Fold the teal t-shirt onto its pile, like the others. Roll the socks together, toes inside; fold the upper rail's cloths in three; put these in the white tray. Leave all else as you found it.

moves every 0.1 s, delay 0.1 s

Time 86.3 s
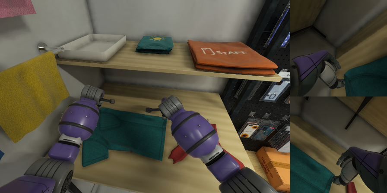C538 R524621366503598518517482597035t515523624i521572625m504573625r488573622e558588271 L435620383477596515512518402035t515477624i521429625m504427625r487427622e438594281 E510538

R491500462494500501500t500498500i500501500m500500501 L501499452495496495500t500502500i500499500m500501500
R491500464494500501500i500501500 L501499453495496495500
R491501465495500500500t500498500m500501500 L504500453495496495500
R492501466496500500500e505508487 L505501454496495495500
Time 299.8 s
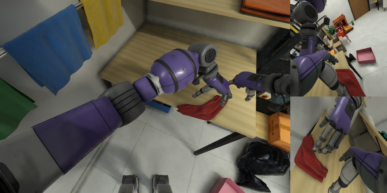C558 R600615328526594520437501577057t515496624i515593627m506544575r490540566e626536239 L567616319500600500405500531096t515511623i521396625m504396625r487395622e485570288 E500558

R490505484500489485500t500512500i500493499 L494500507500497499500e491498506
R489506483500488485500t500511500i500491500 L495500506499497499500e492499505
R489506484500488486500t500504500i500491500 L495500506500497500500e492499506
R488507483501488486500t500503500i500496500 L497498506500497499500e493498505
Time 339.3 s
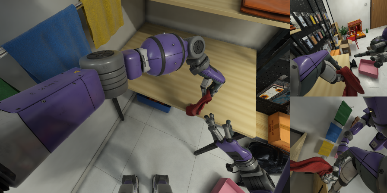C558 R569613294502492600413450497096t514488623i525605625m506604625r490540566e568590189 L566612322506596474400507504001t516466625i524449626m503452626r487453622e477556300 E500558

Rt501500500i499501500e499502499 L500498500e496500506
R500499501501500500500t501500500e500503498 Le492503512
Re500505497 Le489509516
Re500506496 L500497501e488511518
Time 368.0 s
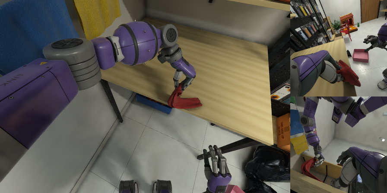C558 R562632270500500600500400500057t515511624i524583625m506583625r490540566e564593189 L536612330493597478401497517000t516466626i524449626m503452626r487453622e461551302 E500558

L488512503501503502500i495516493
L490510503501502502500
L493507502501501501500
L496504501
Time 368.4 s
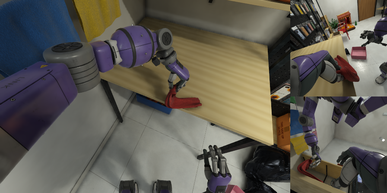C558 R562632270500500600500400500057t515511624i524583625m506583625r490540566e564593189 L532616331490597480402494520001t515466626i523448626m503452626r487453622e460552302 E500558

hold
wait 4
L501500500
hold
hold
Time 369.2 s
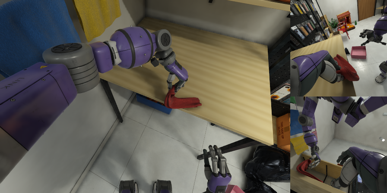C558 R562632270500500600500400500057t515511624i524583625m506583625r490540566e564593189 L532617331490597480402494520001t515466626i522448626m503452626r487453622e460553302 E500558

hold
L501500500501501502500
L501501499503503505500
L503502498504505508500
L503503497504506510500
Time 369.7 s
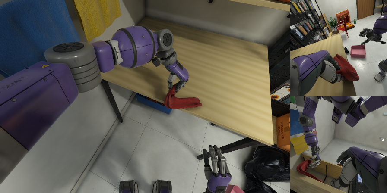C558 R562632270500500600500400500057t515511624i524583625m506583625r490540566e564593189 L532617331487597482403491521001t515466626i522448626m503452626r487453622e462552302 E500558

L503504497505506512500
L503504497505506512500
L504504497505506512500
L504504497506506512500
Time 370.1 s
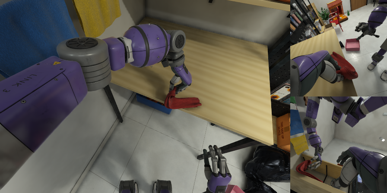C558 R562632270500500600500400500057t515511624i524583625m506583625r490540566e564593189 L533619330470595490408474528001t515466626i522449626m503452626r487453622e470549301 E500558

L504504497506507511500e523500493
L503504497505507511500e523504491
L503506496505506510500e521506490
L504507495506505509500e516505491
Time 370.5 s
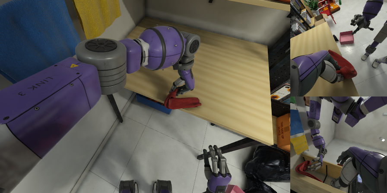C558 R562632270500500600500400500057t515511624i524583625m506583625r490540566e564593189 L533620330455589501416457534001t515466626i522449626m503452626r487453622e480549298 E500558

L504507495506505508500e513504492
L504508494506505507500e512505493
L504508494506504506500e511507493
L504508494505504506500
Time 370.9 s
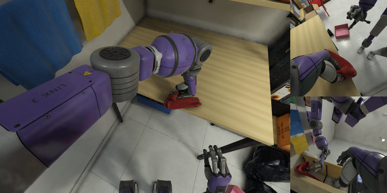C558 R562631270500500600500400500057t515511624i524583625m506583625r490540566e564593189 L534623328445583511425445536000t515466626i522449626m503452626r487453622e486551295 E500558

L503507496504504505500
L503505497503503504500e506506493
Le502507495
Lt502474490
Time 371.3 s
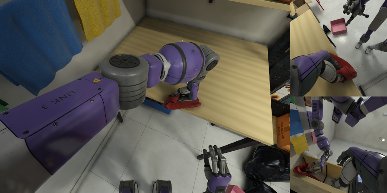C558 R561632270500500600500400500057t515511624i524583625m506583625r490540566e564593189 L536626327440578519431438536000t515466626i522449626m503452626r487453622e489553292 E500558

hold
hold
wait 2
R494500506t500497500i500502500m500503500
R487499513t500492500i500508500m500508500e499503506 L500500499
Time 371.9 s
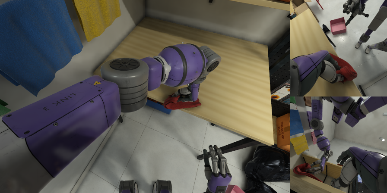C558 R562631270500500600500400500057t515511624i524583625m506583625r490540566e564593188 L536626326440577520431437536000t515466626i522449626m503452626r487453622e490554291 E500558

R479498521500501500500t500487500i500513500m500513500e499505509
R475497526t500489500i500511500m500511500e496507511 L499500499
R471497528t500493500e495508514 L498501498
R470497529i500502500e499509518 L498500498
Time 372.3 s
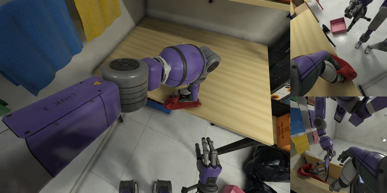C558 R554631277501500600500400500081t515499624i524595625m506595625r490540566e563595192 L536626326440577520431437536000t515466626i522449626m503452626r487453622e489554291 E500558

R471497528e499509519 L499500498
R471498529500500500500e497510520 L499500498
R471497528e494510521
R471498528e489509520 L499500499
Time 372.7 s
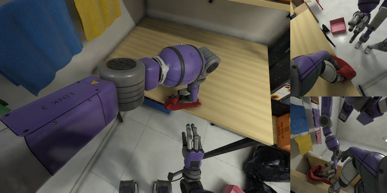C558 R541630290501500600500400500086t515496624i524597625m506597625r490540566e562599200 L535626325440577520431437536000t515466626i522449626m503452626r487453622e488555292 E500558

R473497529e485508520 L499499498
R476498530500501500500e484507521
R484499525e488506518
R491499519 L500501499
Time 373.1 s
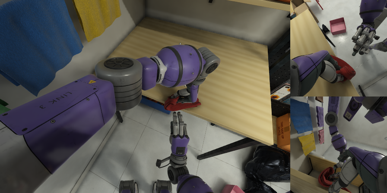C558 R530629302502500600500400500086t515496624i524597625m506597625r490540566e556603209 L535626325440577520431437536000t515466626i522449626m503452626r487453622e486555293 E500558

R497500516
R499499516
R500500516
R500501515
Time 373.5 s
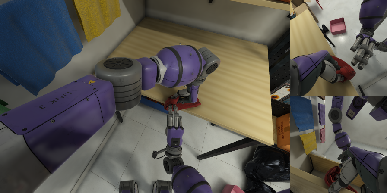C558 R528628310502500600500400500086t515496624i524597625m506597625r490540566e553604215 L535626324440577520431437536000t515466626i522449626m503452626r487453622e486555293 E500558

R501500516
R501500515
R501500513
R500500509
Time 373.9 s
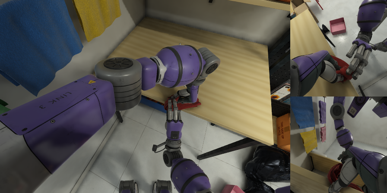C558 R528628316502500600500400500086t515496624i524597625m506597625r490540566e553605220 L535626324440577520431437536000t515466626i522449626m503452626r487453622e486555293 E500558

R500500505
hold
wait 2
Rt500505500i500495500m500495500
hold
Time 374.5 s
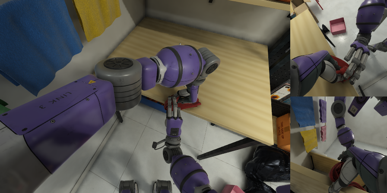C558 R528628319502500600500400500085t515496624i524597625m506597625r490540566e552605222 L535626324440577520431437536000t515466626i522449626m503452626r487453622e486555293 E500558

Rt500505500i500495500m500495500
Rt500504500i500495500m500495500
Rt500505500i500495500m500495500
Ri500495500m500495500
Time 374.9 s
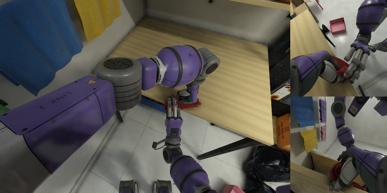C558 R528628319502500600500400500073t515502624i524591625m506591625r490540566e552605222 L535626324440577520431437536000t515466626i522449626m503452626r487453622e486555293 E500558

Rt500504500i500495500m500495500
Rt500504500i500495500m500495500
Rt500504500i500495500m500495500
Rt500504500i500495500m500495500
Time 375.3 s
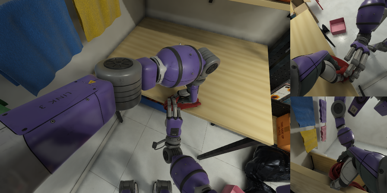C558 R528628319502500600500400500062t515507624i524584625m506585625r490540566e552605222 L535626324440577520431437536000t515466626i522449626m503452626r487453622e486555293 E500558

Rt500504500i500495500m500495500
Rt500504500i500495500m500495500
Rt500504500i500495500m500495500
Rt500504500i500495500m500495500
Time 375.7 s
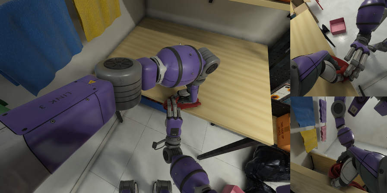C558 R528628319502500600500400500051t515512624i524578625m506579625r490540566e552605222 L535626324440577520431437536000t515466626i522449626m503452626r487453622e486555293 E500558

Rt500504500i500495500m500495500
Rt500504500i500495500m500495500
Rt500505500i500495500m500495500
Rt500505500i500495500m500494500
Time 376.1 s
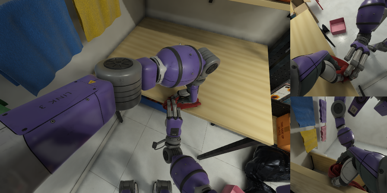C558 R528628319502500600500400500041t515517624i524572625m506574626r490540566e552605222 L535626324440577520431437536000t515466626i522449626m503452626r487453622e486555293 E500558

Rt500505500i500495500m500494500
Rt500505500i500495500m500494499
Rt500505500i500495500m500493499
R500501500t500505500i500494500m500493499
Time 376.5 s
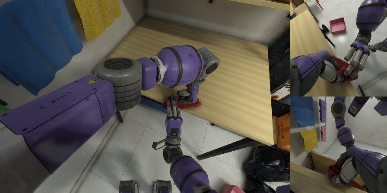C558 R528628318502500600500400500030t515522625i524565626m506569626r490540566e552605222 L535626324440577520431437536000t515466626i522448626m503452625r487453622e486555293 E500558

Rt500505500i500494500
Rt500505500i500494500m500493499
Rt500505500i500494500m500493499 L500499500
Rt500505500i500494500m500493499
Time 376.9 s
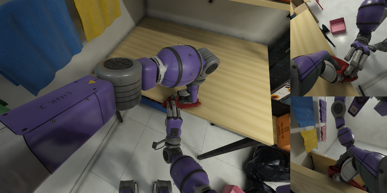C558 R528628318502500600500400500019t515528625i524558626m507565626r490540566e552605222 L535626324440577520431437536000t516466626i522448626m503452625r487453622e486555293 E500558

Rt500506500i500494500m499499499
Rt500506500i500493499
Rt500507499i500493498
Rt500508499m500498499
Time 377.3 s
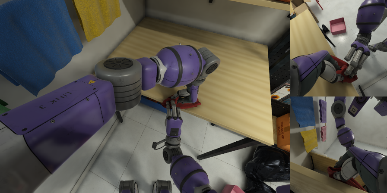C558 R528628318502500600500400500011t515533625i524553626m506565626r490540566e552605222 L535626324440577520431437536001t516466626i522448626m503452625r487453622e486555293 E500558

Rt500508499
Rt501509497i497495498m500495498r500500499
Rt502515495i496492497m499491497r500500497
Rt503520492i495488496m499489496
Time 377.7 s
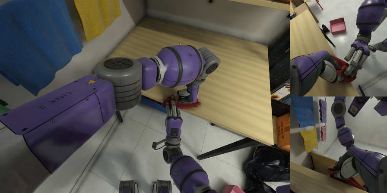C558 R528629318502500600500400500008t514536625i525552626m507565626r490540566e552605222 L535626324440577520431437536001t516466626i522448626m503452625r487453622e486555293 E500558

Rr500500497
Rr500500497
R501501500
Rr500500497
R501502500r500501497
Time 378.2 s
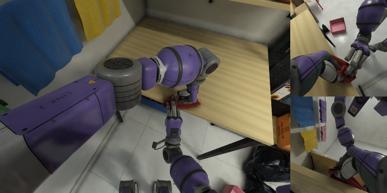C558 R528628318502500600500400500005t513538624i524552626m506562625r490540561e552605222 L535626324440577520431437536001t516465626i522448626m503452625r487453622e486555293 E500558

hold
Rr500501497
R500502500499500500500r500501498
hold
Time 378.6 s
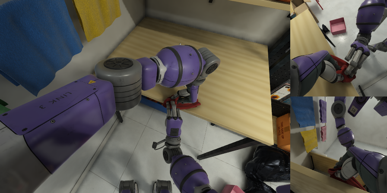C558 R528629318502500600500400500005t513538624i524552626m506562625r490541558e552605222 L535626324440577520431437536001t516465626i522448626m503452626r487453622e486555293 E500558

R501502500r500501499
Rr500501499
hold
R501502500
hold
hold
R501502500
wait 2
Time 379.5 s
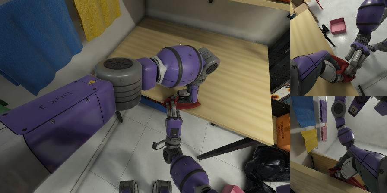C558 R528629318502500600500400500005t513538624i524552626m506563625r490543556e552605222 L535626324440577520431437536001t516465625i522447626m503452626r487453622e486555293 E500558

R500502500
hold
R501502500
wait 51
L499498501t501476491i497517493
Lt501483494i498510496m501500498r500495500
L499497502t500497497i499497499m501490500r500491500
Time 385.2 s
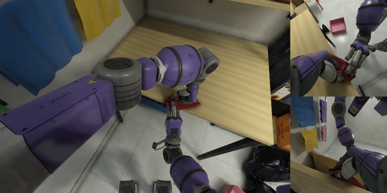C558 R528630318502500600500400500005t513538624i524552626m506563625r490543556e552605222 L534626325440577520431437536001t516465625i521446627m503451625r487452622e486555293 E500558

L498497502t499505499i500490500m500485500r500487500
Lt499508500i500491498m501487500r501491500
L499498501t499508501i500493498m501491500r500492500
L501497500500500499500t500503500i500496498m500497500r500494500
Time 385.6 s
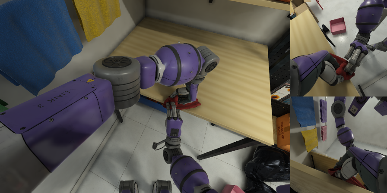C558 R528630318502500600500400500003t513538624i524552626m506560624r490543556e552605222 L534625325440577520431437536018t515469624i521436626m504437625r488440622e486555293 E500558

L502496500499500497500
L504495500498499495500
L506494500497499494500i500501500
L506493500497499493500i500502500
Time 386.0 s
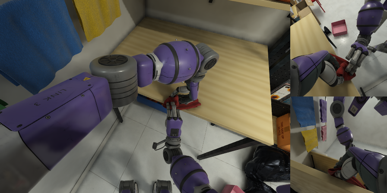C558 R528630318502500600500400500003t513538624i524552626m506560624r490543556e552605222 L535623325444581518428441536022t515471624i521433624m504435625r487435622e484554294 E500558

L505492500497498493500i500503501
L505489501497497491500
L505485502496496489500t500499500i500499500r500502500
L503482503495494488500t500492498i500502499m500503499r500504500e480494510
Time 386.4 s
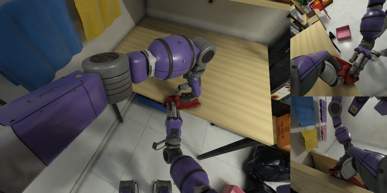C558 R528630318502500600500400500003t513538624i524552626m506560624r490543556e552605222 L538618325455589511419454536021t515471624i521435625m504435625r487436622e478554297 E500558

L502480503495493488500t500500501i500501500m500501500r500499500e478490511
L501479504495493487500t500502500r500498500e476490511
L500481504495493487500t500504501m500499501e474493509
L498483506496492487500e471494507
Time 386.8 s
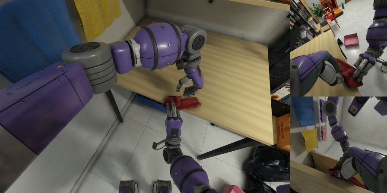C558 R528630318502500600500400500003t513538624i524552626m506560624r490543556e552605222 L539611326469595502410470531019t515470624i521436625m504436625r487435622e471551300 E500558

L495486506497490487500e470499505
L494486506497490487500e468503503
L493487506497490487500e469504502
L493488506497490487500e470504500
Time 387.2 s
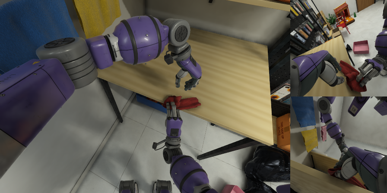C558 R528630318502501600500400501003t513538624i524552626m506560624r490543556e552605222 L538605328488599495402489519020t515471624i521436625m504436626r487435622e459550303 E500558

L493487506497490488500
L494491504497492490500
L496493503498494492500
L498496502
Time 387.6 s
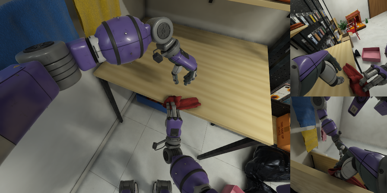C558 R528630318502500600500400500003t513538624i524552626m506560624r490543556e552605223 L536600331506599491400507505020t515471624i521436625m504436626r487435622e446553302 E500558

hold
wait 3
L500501500
L500501499
hold
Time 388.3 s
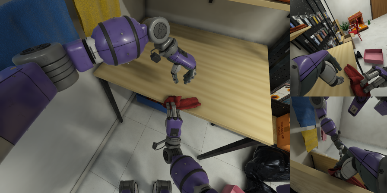C558 R528630318502500600500400500003t513538624i524552626m506560624r490543556e552605223 L536600331507599491400508505020t515471624i521436625m504436626r487435622e446553302 E500558

hold
hold
R500500500500500504500
R501499500500500508500
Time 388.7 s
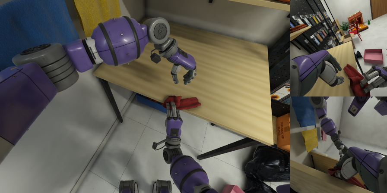C558 R528630318502500600501400500003t513538624i524552626m506560624r490543556e552605223 L536600331507599491400508505020t515471624i521436625m504436626r487435622e445553302 E500558

R501498500501500513500
R502498499501500517500
R502498499500501519500
R502498499500501519500
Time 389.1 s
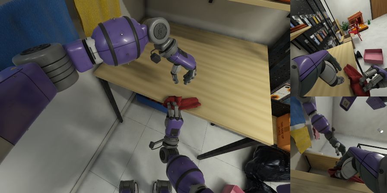C558 R529629318502500600521402500003t512538624i524552626m506560624r490543556e549605223 L536600331507599491400508505020t515471624i521436625m504436626r487435622e445553302 E500558

R502498499501501519500
R502498499501501519500
R502498499500501520500
R502498499500500520500e496500496
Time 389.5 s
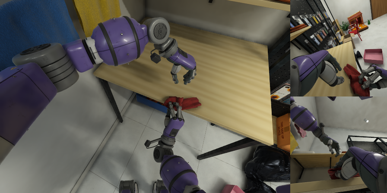C558 R530628318503500600547412498003t512538624i524552626m506560624r490543556e544605222 L536600331507599491400508505020t515471624i521436625m504436626r487435622e445553302 E500558

R502498498501500519500e501500498
R502498499501501518500e502500500
R502499499501501519500e502500500
R502499499501501519500t505517494e503500499
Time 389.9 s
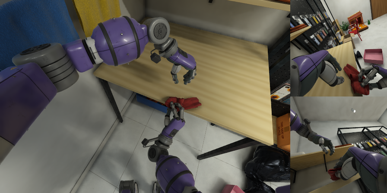C558 R531628317504500600572431497003t511538624i524552626m506560624r490543556e544605221 L536600331507599491400508505020t515471624i521436625m504436626r487435622e445553302 E500558

R502499499501500519500e504500499
R502499499501500519500e505500499
R502499499500501519500e504500499
R502499499500501519500
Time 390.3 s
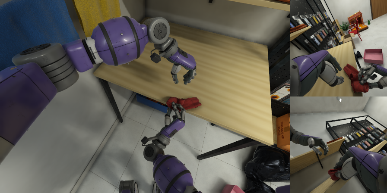C558 R531627317504500600587450496002t511538624i524552626m506560624r490543556e545605220 L536600331507599491400508505020t515471624i521436625m504436626r487435622e445553302 E500558

R502499499501500519500e502500497
R502500499501500519500e505500498
R502500499501501519500
R502499499501501519500
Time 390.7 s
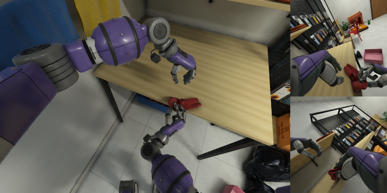C558 R532627317505500600597477495002t510538624i524551626m506560624r490543556e546605219 L536600331507599491400508505020t515471624i521436625m504436626r487435622e445553302 E500558

R502499499501500519500e504500496
R502499499501500518500e510500500
R502500500501500518500
R502500500501500519500
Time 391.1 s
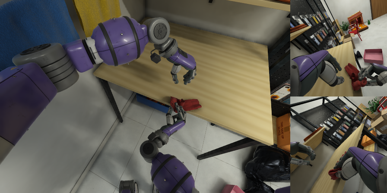C558 R533627316505500600600503495002t510538624i523551626m506560624r490543556e548605217 L536600331507599491400508505020t515471624i521436625m504436626r487435622e445553302 E500558

R502501499501500520500e503499492
R502500498501500519500e508500496 L500500500
R502500499501500519500e513500500
R502500499501500519500e516500502
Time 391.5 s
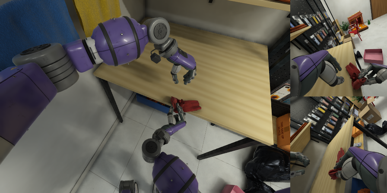C558 R534627316505500600595531495002t510538624i523551626m506560624r490543556e550604215 L536600331507599491400508505020t515471624i521436625m504436626r487435622e446553302 E500558

R502500499501500519500e516499503
R502501499500500519500t507517494
R503501500501500519500e513498499
R503501499501500520500
